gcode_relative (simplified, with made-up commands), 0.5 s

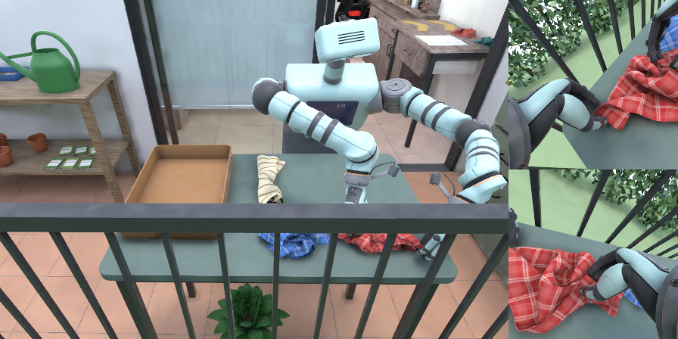R 679 9 850, 2 27 -96, 83 -53 -14, 25, tips 13 21 105, 18 58 105, 3 58 105. L 734 151 841, -14 -31 -94, -91 43 0, 25, tips 13 -21 104, 18 -59 105, 4 -59 105. Base. Camera 1272 -225 1468, -81 -5 -59, -4 100 -2

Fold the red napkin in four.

T1 G91 G1 X-0.3 Y0.2 Z-0.1 A0.0 B0.0 C0.0 S0.0
T1 M100 (thumb) 3.1 32.2 -13.4
T1 M100 (index) -1.0 -20.6 -7.3
T1 M100 (middle) 0.0 -10.8 -3.8
T2 G91 G1 X0.0 Y0.0 Z0.0 A0.0 B0.0 C0.0 S18.5
T2 M100 (thumb) -0.1 -5.3 -0.1
T2 M100 (index) 0.0 5.1 -0.2
T2 M100 (middle) 0.0 3.8 0.0
